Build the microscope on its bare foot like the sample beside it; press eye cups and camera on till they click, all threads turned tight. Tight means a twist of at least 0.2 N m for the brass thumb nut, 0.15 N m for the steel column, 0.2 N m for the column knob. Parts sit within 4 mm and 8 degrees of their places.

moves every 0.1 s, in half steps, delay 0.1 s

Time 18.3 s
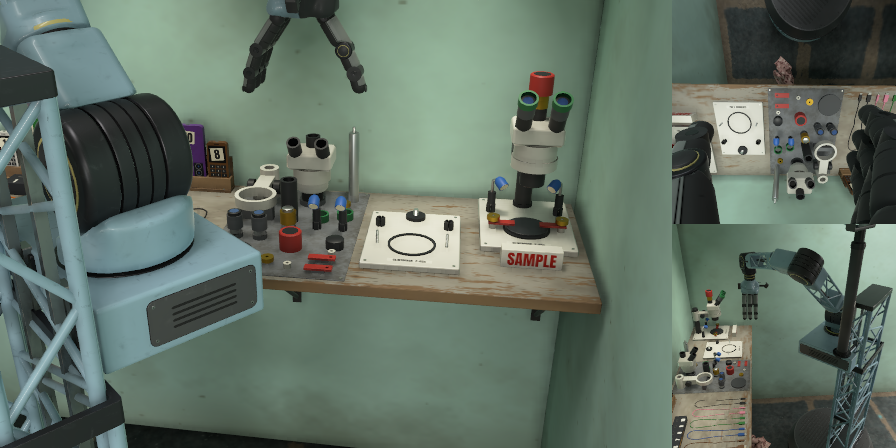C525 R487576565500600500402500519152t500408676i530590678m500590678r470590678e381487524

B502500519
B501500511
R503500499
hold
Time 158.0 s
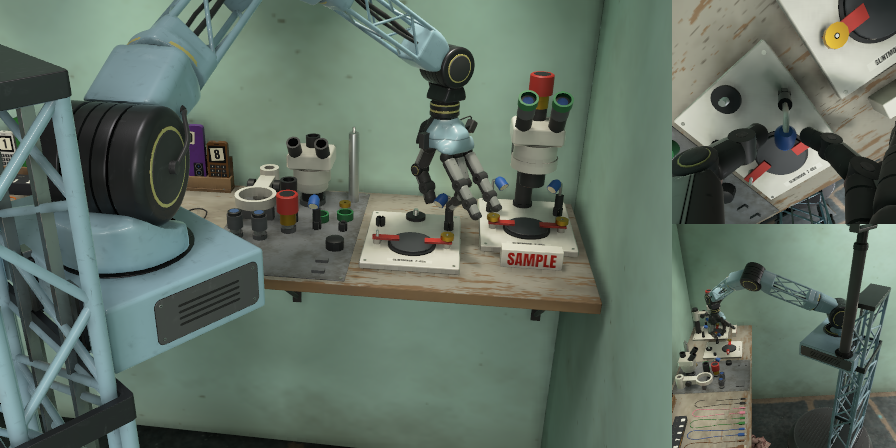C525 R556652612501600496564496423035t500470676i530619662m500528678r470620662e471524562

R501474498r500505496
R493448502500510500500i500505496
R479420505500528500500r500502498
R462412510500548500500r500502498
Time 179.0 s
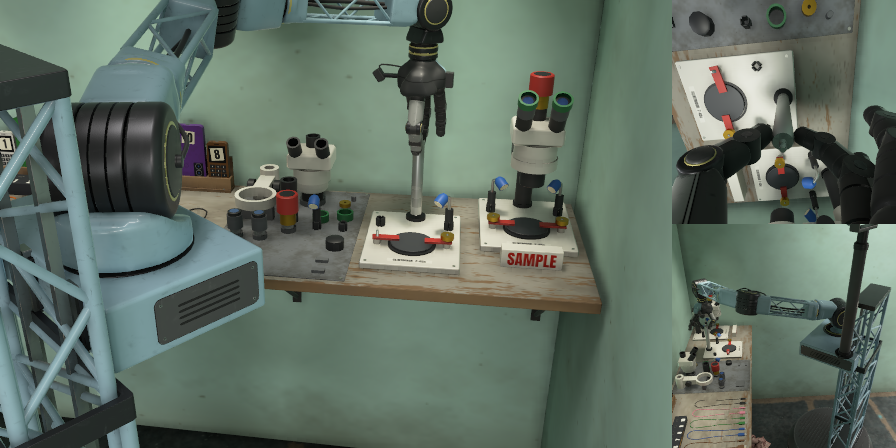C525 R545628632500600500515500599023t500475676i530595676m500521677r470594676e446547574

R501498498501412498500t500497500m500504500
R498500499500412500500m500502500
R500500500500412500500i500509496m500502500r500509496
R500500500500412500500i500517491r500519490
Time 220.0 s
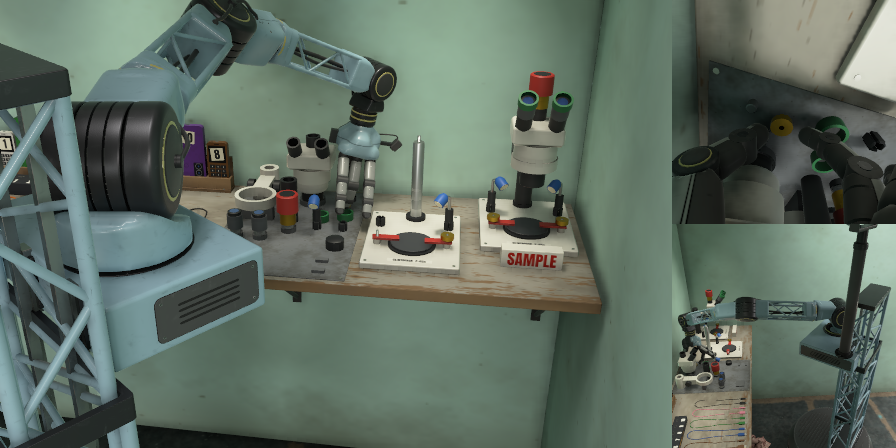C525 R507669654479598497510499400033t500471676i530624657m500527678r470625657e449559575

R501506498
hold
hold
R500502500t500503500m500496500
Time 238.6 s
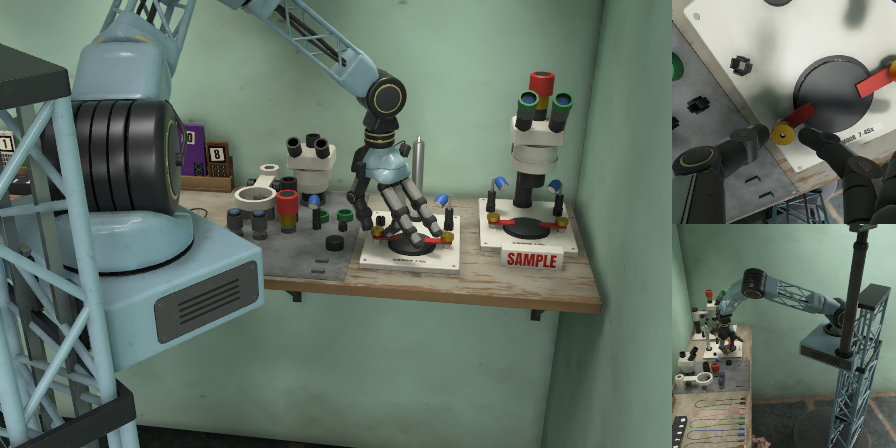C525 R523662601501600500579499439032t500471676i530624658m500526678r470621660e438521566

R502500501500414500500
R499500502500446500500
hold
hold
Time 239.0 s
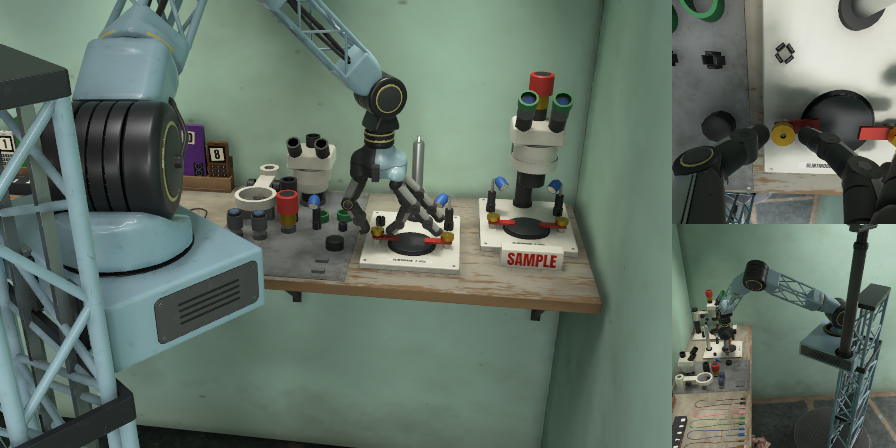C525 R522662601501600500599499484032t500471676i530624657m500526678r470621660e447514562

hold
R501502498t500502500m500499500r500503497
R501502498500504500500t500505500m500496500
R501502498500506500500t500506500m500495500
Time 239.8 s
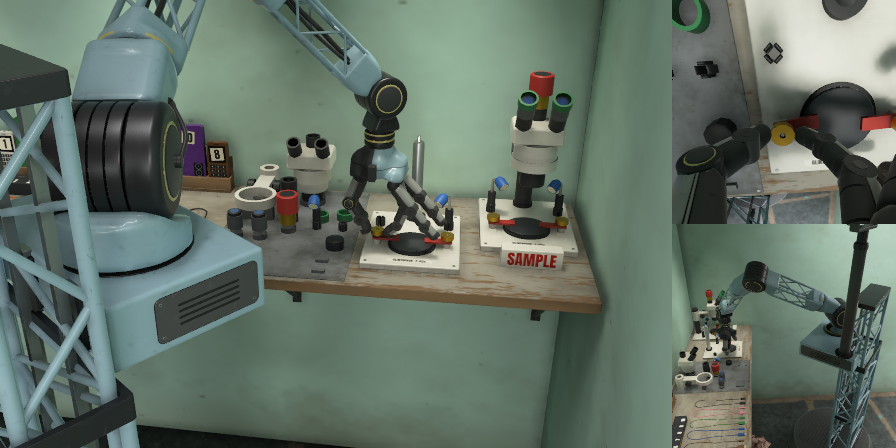C525 R523663601501600500593499464025t500473676i530624657m500522679r470620661e445516563

R498500499500596500500t500513496i500493506m500488495r500497502
R498500499500594500500i500492506m500488496r500494505
R501500498500592500500i500492506m500487495r500494505e465532513
R501498498500592500500i500492506r500496503
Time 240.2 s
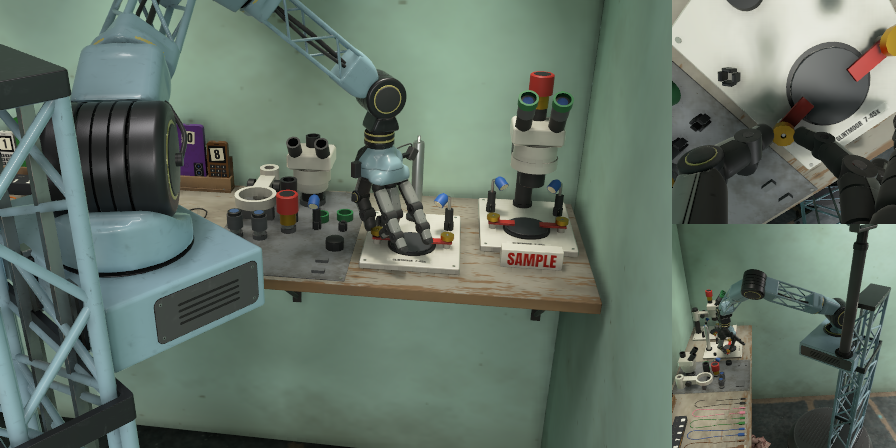C525 R522663601500600500544500410021t500476676i530616664m500520677r470612667e436524567

R501498498500594500500t500510497i500492505r500497502
R501498498500594500500i500492505r500497502
R501500498500592500500i500492505
R498500499500590500500i500492505r500498501
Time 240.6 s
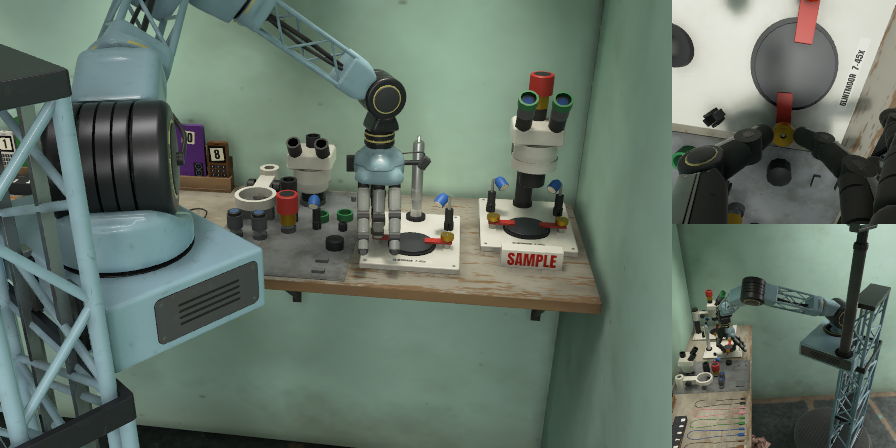C525 R522663601500600500480500402021t500476676i530606670m500520677r470609670e431529569

R500498500501590498500i500492505r500498501
R498498499500590500500i500493503r500497501e474530507
R498498499500590500500i500496502r500496502
R500500500500588500500i500497501r500495503
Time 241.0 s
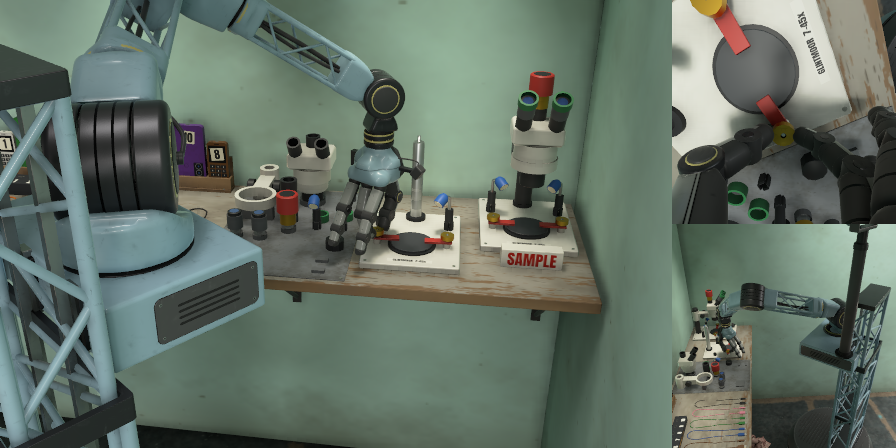C525 R522663601501600500426500432021t500476676i530597675m500520677r470605672e426535571

R500498500500590500500i500497501r500494503
R500498500500590500500
R500500500500590500500
R500498500500576500500r500497501
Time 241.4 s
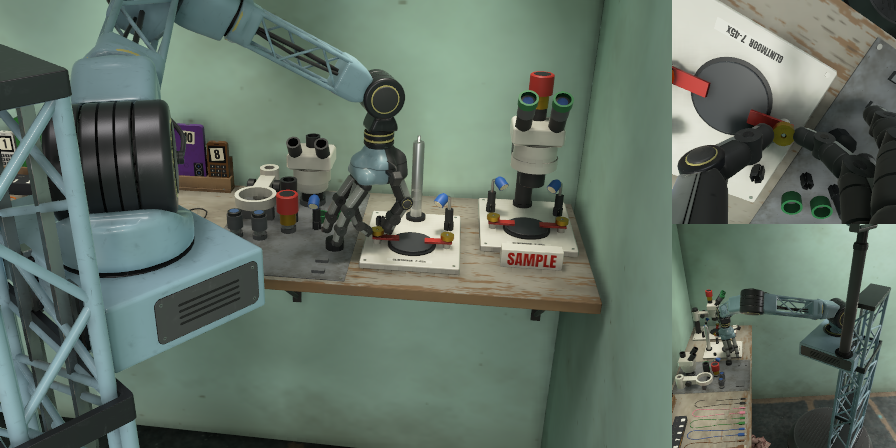C525 R522663601501600500401501488021t500476676i530594676m500520677r470599675e424539572

R500498500500544500500r500496501
hold
hold
R500498500500498500500t500508497m500489496
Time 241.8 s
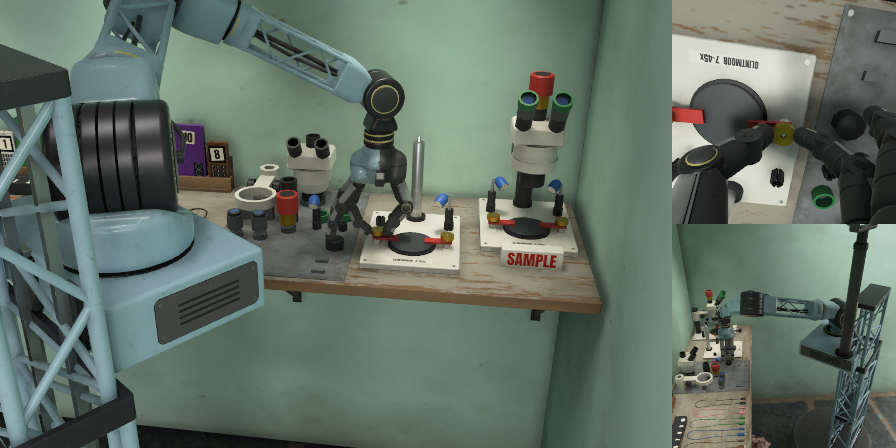C525 R522663601501600500400501508021t500476676i530594676m500520677r470595676e423541572

R500498500500492500500t500504499m500495499
R498498499500462500500t500499500m500501500e503494499
R498498499500430500500
R501498498500412500500t500499500
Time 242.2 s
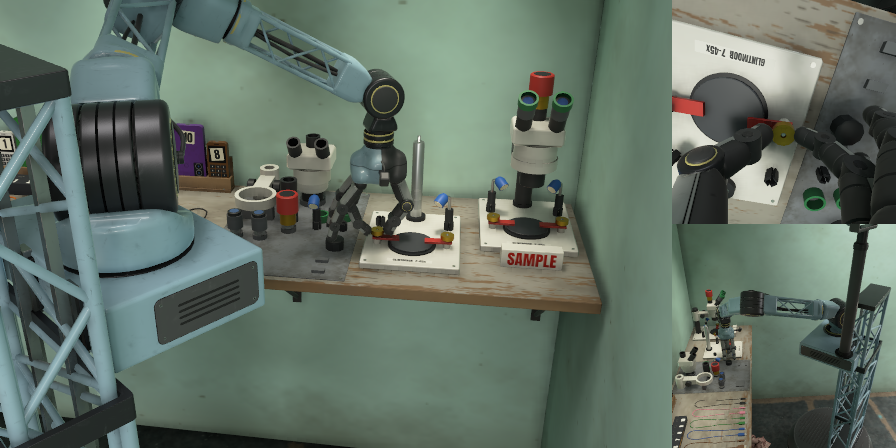C525 R522662601501600500400501491023t500475676i530594676m500522678r470595676e423540572

R501498498500410500500m500501500
R500498500500410500500t500498500m500502500e512480496
R500498500500410500500t500497499m500503499
R501500498500408500500
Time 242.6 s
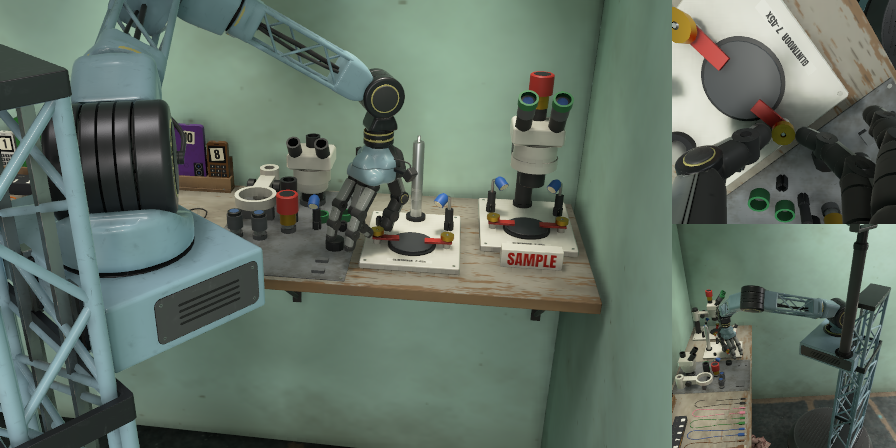C525 R522662601501600500430500429028t500473676i530594676m500524678r470595676e427535571

R501500498500410500500i500510495m500502500r500510495
R501498498500410500500t500499500i500520489r500516492
R500500500500410500500i500520488m500501501r500521488
R503498499500410500500i500518488r500515490
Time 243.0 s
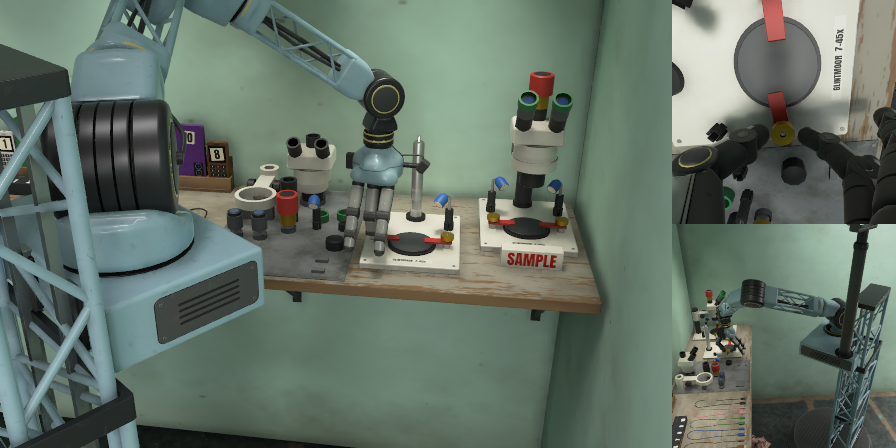C525 R522662601501600500486500401032t500471675i530611668m500526678r470610668e431529569

R503500499500410500500i500512491r500513490e522478493
R500500500500408500500i500508493r500509493
R500500500498406499500i500505496
R502500501499406502500r500503498
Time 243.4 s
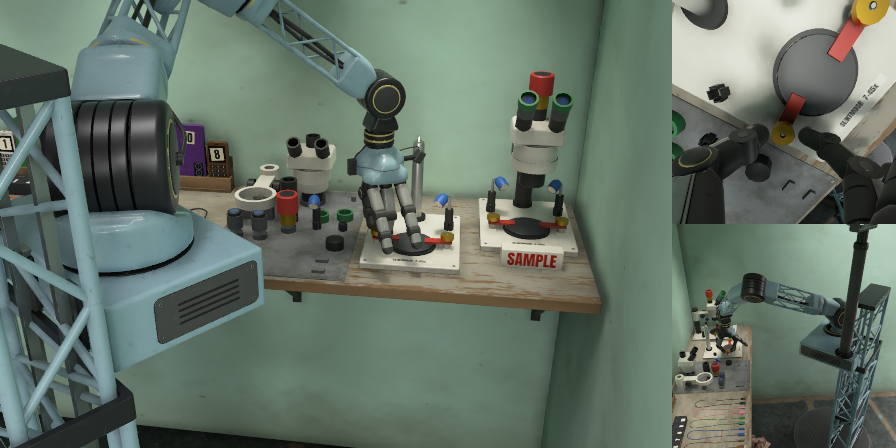C525 R522663601501600500541499409032t500471676i530622659m500527678r470623658e434525568

R502498501499406502500e555452478
R503500499500406500500
R500498500500404500500
R498500499500414500500r500501499
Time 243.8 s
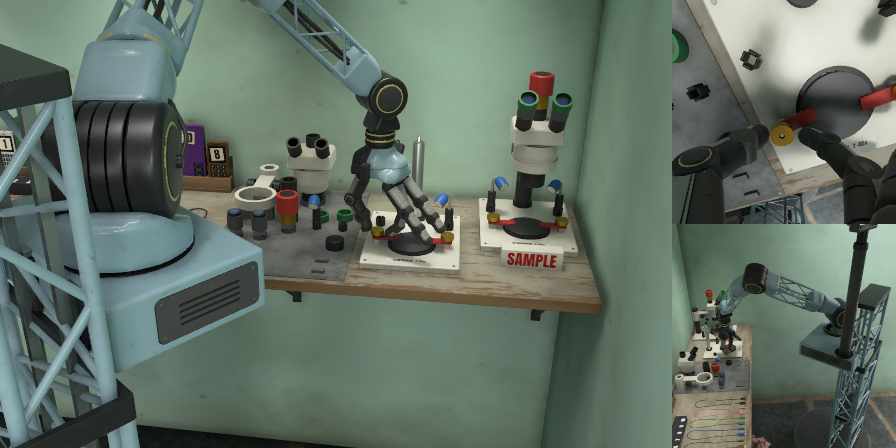C525 R523663601501600499592499461032t500471676i530625657m500527678r470623658e445516563

R499500502500446500500
Rr500502498
hold
hold
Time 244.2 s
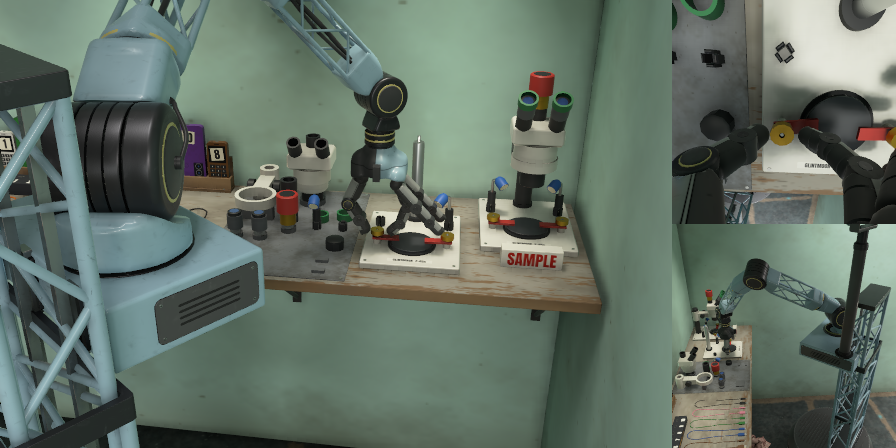C525 R523663601501600500599499484032t500471676i530625657m500527678r470623659e448513562

hold
hold
R498500499500502500500t500502500m500498500r500502498
R498500499500504500500t500504500m500495500
R500500500500508500500
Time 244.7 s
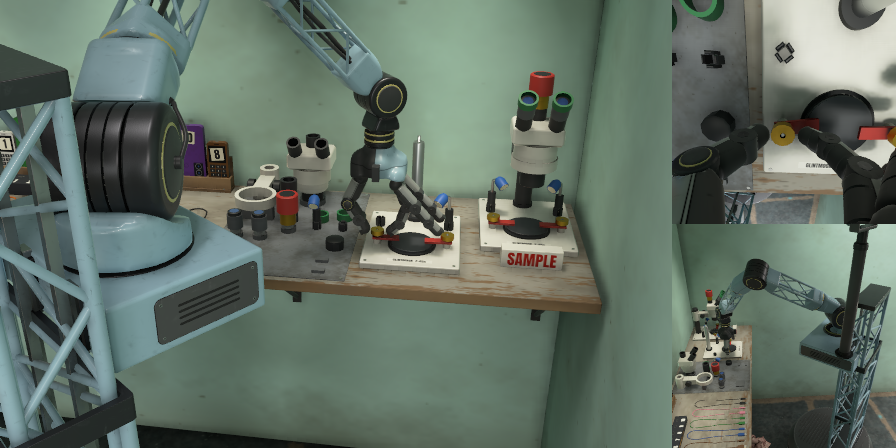C525 R522663601501600500598499482029t500473675i530625657m500525678r470622659e448514562

R500500500500514500500t500504500m500495500
R500500500500544500500t500499500m500495500
R501500498500576500500t500501500m500497499
R501500498500594500500t500505499i500497502m500492497r500500499
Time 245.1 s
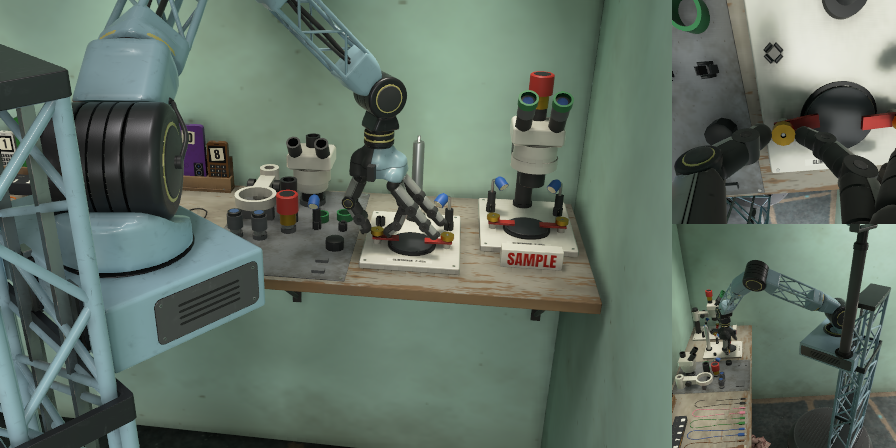C525 R522663601501600499593499463025t500473676i530625657m500522679r470622659e446515563

R498500499500598500500t500510497i500493506m500488495r500496503e454538520
R498500499500596500500i500493506m500487495r500493506
R498500499501594498500t500510497i500492506m500487495r500493505
R500498500501594498500i500492506m500486495r500495503e465532513
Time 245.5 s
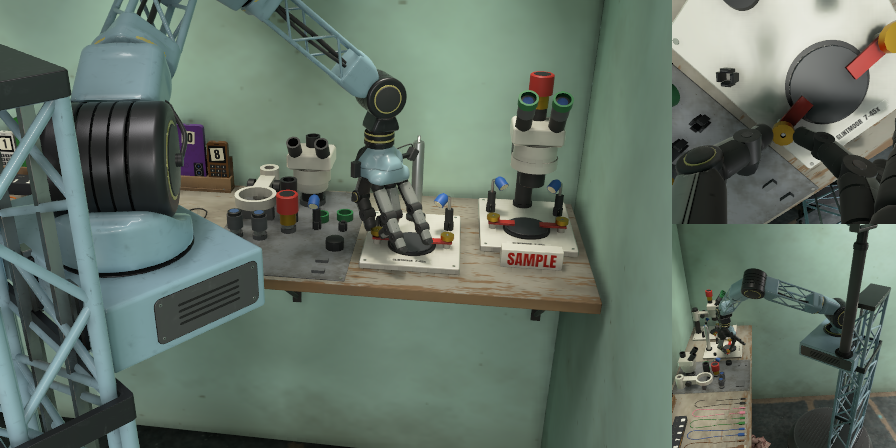C525 R522663601501600499542499409021t500476675i530617664m500520677r470613667e437523567

R500498500500594500500i500492506r500496503
R500500500500592500500i500492505r500493504
R500500500500592500500i500492505r500493504
R498498499501594498500i500494504r500496502
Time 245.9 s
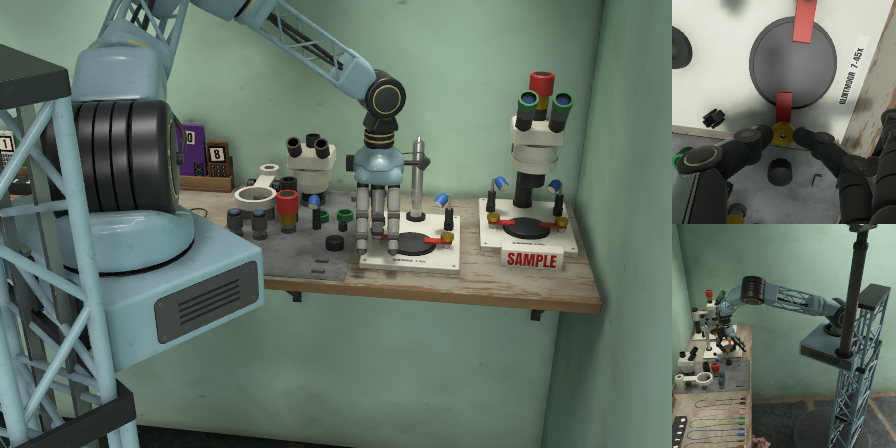C525 R522663601500600499478500402021t500476675i530607671m500520677r470605672e432529569

R498500499501592498500i500493504r500495502
R500500500500590500500i500495503r500495503
R500498500500590500500i500498501r500494503e480530508
R500500500500590500500i500498501r500495502
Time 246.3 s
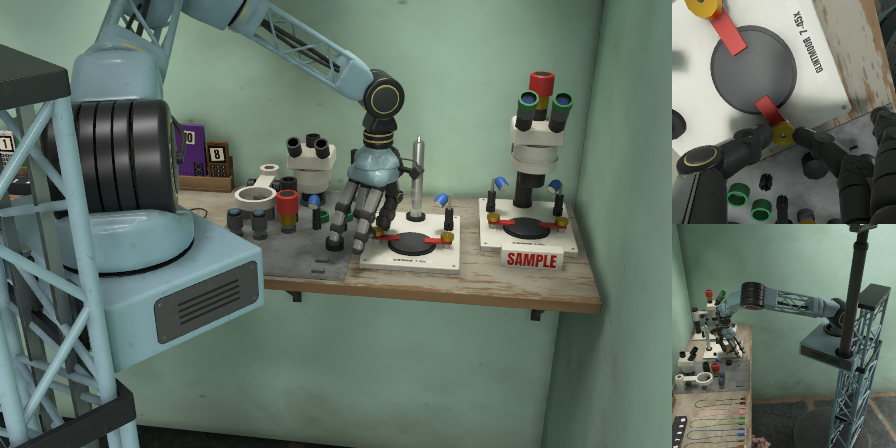C525 R522663601501600499430500429021t500476676i530601674m500520677r470600674e428532570

R500498500500590500500
R500500500500588500500r500497501
R500498500500588500500
R500498500501570498500
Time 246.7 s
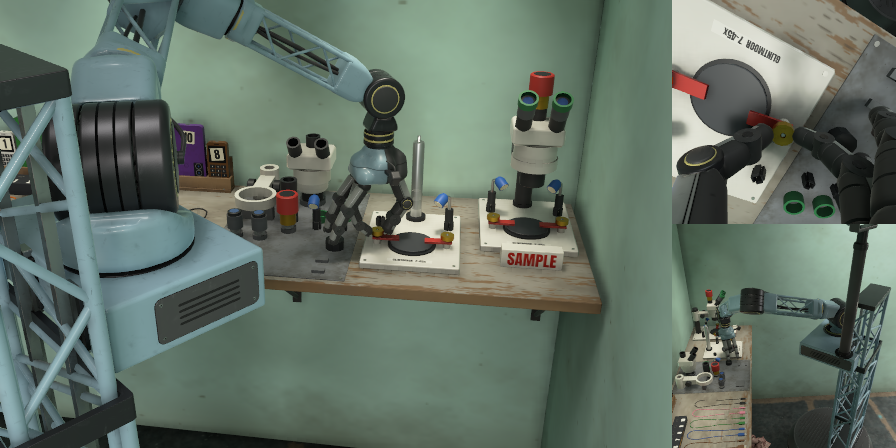C525 R522663601501600499401500483021t500476676i530600675m500520677r470596676e425538571

R500500500500538500500
R500498500500512500500
hold
hold
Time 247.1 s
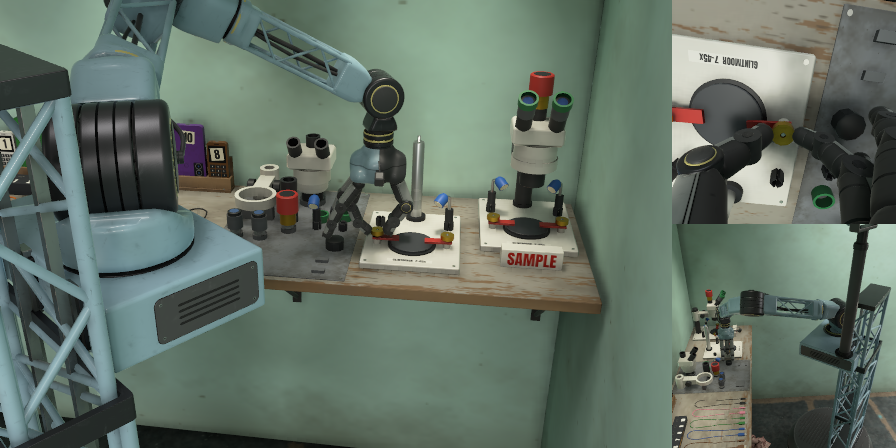C525 R522662602501600499400501508021t500476676i530600675m500520677r470595676e423540572

R500500500500498500500t500507498i500499500m500490497
R500500500500492500500t500502499m500497499
R501498498500462500500t500499500i500501500m500501500e503494499
R501498498500432500500i500501500
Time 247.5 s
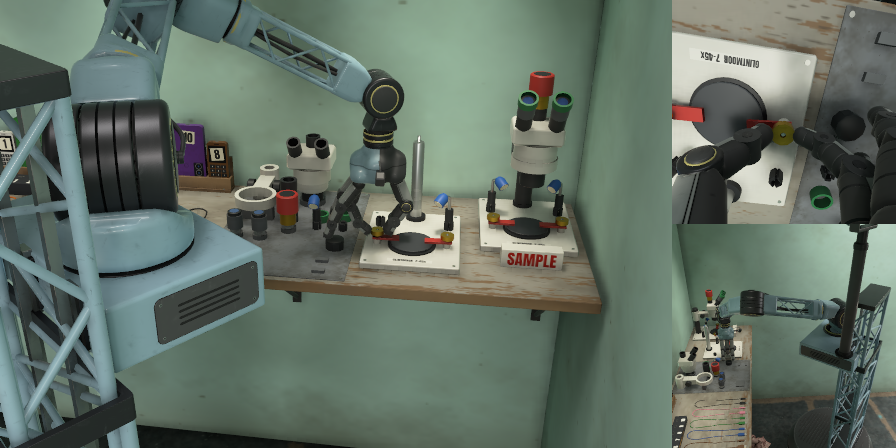C525 R522662601501600499400501498023t500475676i530599675m500521678r470595676e424539572

R501498498500412500500t500499500
R500498500500410500500t500499500m500501500
R500498500500408500500t500497500m500502500
R501500498500408500500t500497500e517478495
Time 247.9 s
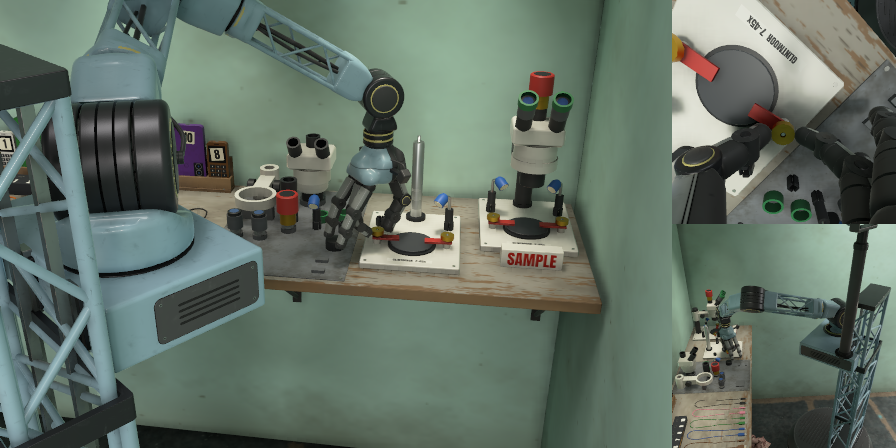C525 R522662601501600500419501441027t500473676i530600675m500523678r470595676e427534570

R501500498499410502500
R501498498499410502500t500499500i500510494m500502500r500512494
R500498500500410500500i500514491m500502500r500517491
R501498498500408500500i500514491m500502500r500517490
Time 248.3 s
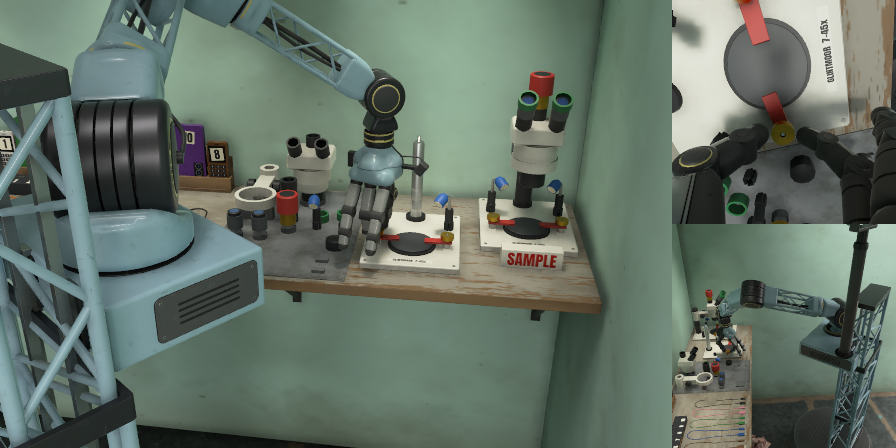C525 R522662601501600499470500404031t500471676i530607670m500525678r470605672e431529569

R500500500500408500500i500513491r500516489
R502500501500406500500i500511491r500513490e524476492
R502500501500406500500r500510492
R501500498499406502500i500505496
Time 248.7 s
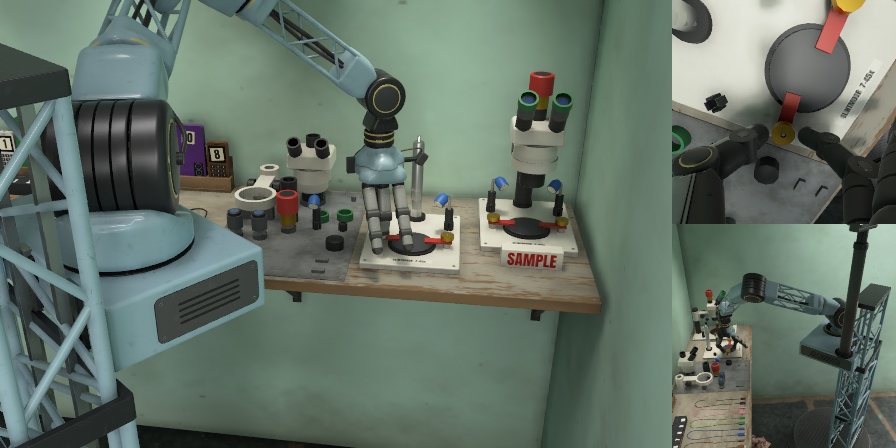C525 R522662601501600499527499404032t500471676i530619662m500526678r470620661e434525568

R502498501500404500500i500503497e553452479
R503498499500402500500i500505496
R500498500500402500500i500505496r500501499
R500502500499402502500
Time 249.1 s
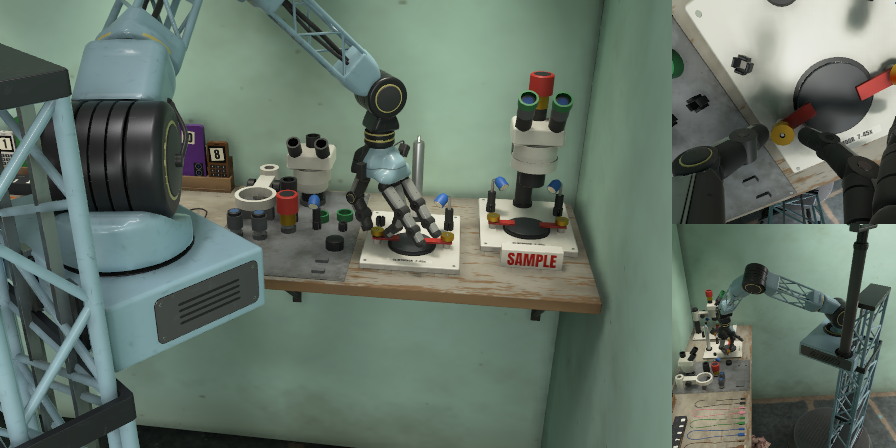C525 R523662601501600499581499442032t500471676i530620661m500526678r470624658e443517564

R499502502499418502500
R502500501500454500500
hold
hold
